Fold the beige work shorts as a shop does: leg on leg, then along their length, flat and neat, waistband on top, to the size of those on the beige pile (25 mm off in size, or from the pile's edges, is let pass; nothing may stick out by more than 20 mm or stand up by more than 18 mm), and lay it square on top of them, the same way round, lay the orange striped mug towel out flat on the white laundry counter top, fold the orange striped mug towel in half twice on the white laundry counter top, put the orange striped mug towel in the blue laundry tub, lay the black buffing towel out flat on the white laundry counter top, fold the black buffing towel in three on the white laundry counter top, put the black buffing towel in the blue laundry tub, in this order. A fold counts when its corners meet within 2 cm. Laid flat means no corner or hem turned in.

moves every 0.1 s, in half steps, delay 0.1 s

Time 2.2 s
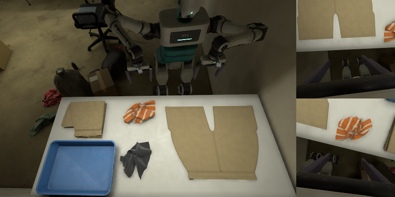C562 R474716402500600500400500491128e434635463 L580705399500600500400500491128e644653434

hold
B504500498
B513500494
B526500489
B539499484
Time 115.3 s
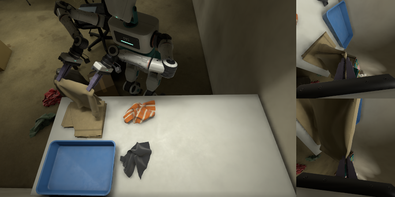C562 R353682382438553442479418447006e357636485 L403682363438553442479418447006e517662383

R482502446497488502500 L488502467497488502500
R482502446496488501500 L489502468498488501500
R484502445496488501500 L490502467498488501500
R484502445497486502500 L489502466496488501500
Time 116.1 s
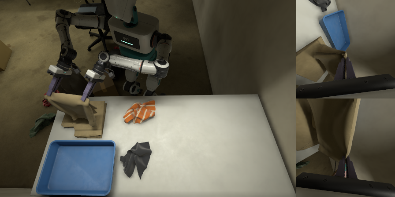C562 R345684357449551431490416446006e356644476 L398684348449550430490416447006e506663384

R491502444494490502500 L492504463497490502500
R493502443494490502500 L494502462496490501500
R494502445496490501500 L495502464496490501500
R494504445496490501500 L495502464496492501500
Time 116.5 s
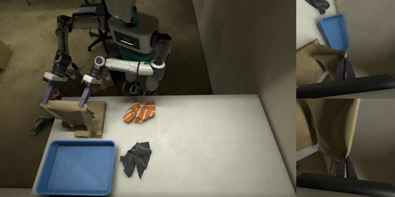C562 R343685345454548425494415448006e358650470 L396685339454548425494415448006e501664384

R495504444494490502500 L496504461496492501500
R494504442494492502500e525524464 L494506459494490502500
R495502444494492502500e530524463 L494504459494490502500
R497502445494492502500 L497502462496492501500
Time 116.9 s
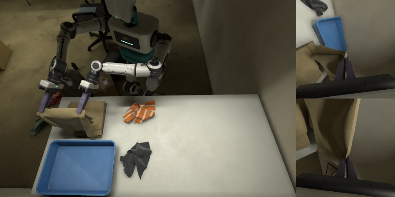C562 R341686332459546421498413450006e362655462 L395687330460546421498413451006e497665385

R496502455496492501500 L500502467496494501500
R499502468496494501500 L499502476496496501500
R499500486 L499500488
R499498496
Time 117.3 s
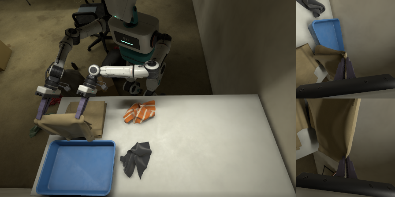C562 R341688324463544418500412453006e368662454 L394687324463544418500412453006e494666385

L501498502500498500500
R500498500
hold
hold
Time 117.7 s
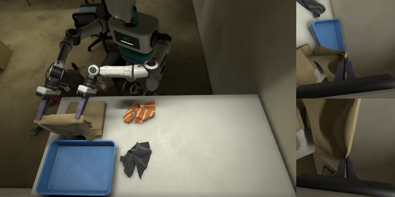C562 R341687323463544418501412453006e369662454 L394687324463544418500412453006e493666386

hold
R500496500
hold
hold
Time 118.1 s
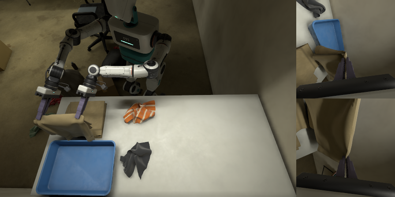C562 R341687323463544418501412453006e369662454 L394687324463544418500412453006e493666386

hold
hold
hold
hold
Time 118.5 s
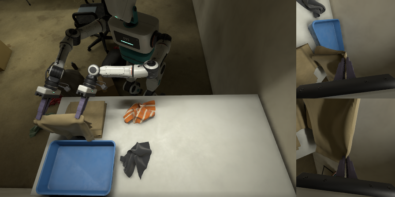C562 R341687323463544418501412453006e369662454 L394687324463544418500412453006e493666386

hold
hold
hold
hold
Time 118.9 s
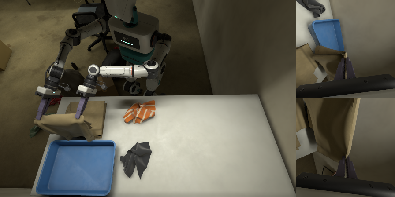C562 R341687323463544418501412453006e369662454 L394687324463544418500412453006e493666386

hold
hold
hold
hold
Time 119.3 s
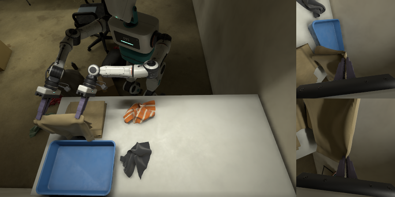C562 R341687323463544418501412453006e369662454 L394687324463544418500412453006e493666386

hold
hold
hold
hold
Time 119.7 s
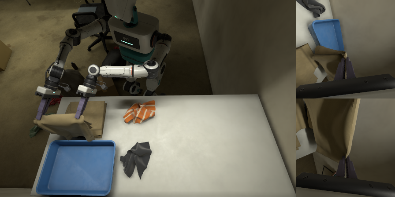C562 R341687323463544418501412453006e369662454 L394687324463544418500412453006e493666386

hold
hold
hold
hold
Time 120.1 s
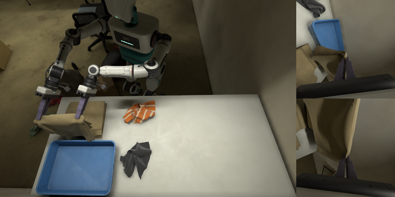C562 R341687323463544418501412453006e369662454 L394687324463544418500412453006e493666386

hold
hold
R500500493497500500500 L500498493497500502500
R498502484494500499500 L501502484494500502500
R500506477493500500500 L500508477493500500500
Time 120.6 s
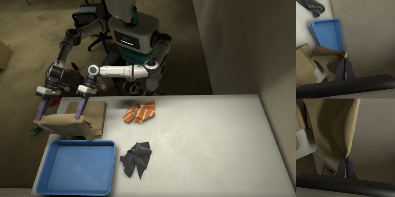C562 R341687323463543418500411454006e369663453 L394687323463543418501411453006e493666386

R499510476490500500500 L499510476490500500500
R498512484490500500500 L499512486490500500500
R500518493494500502500 L499516496
R499522498496500501500 L502522499496498501500
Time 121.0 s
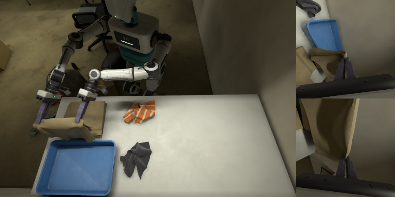C562 R341689318463538415500409459006e372667451 L394690319463538415500409459006e493669385

R500526500496500501500 L502526499
R499530498 L500530500497500500500
R499532498497500500500 L500530500
R502530499 L502532499497500500500
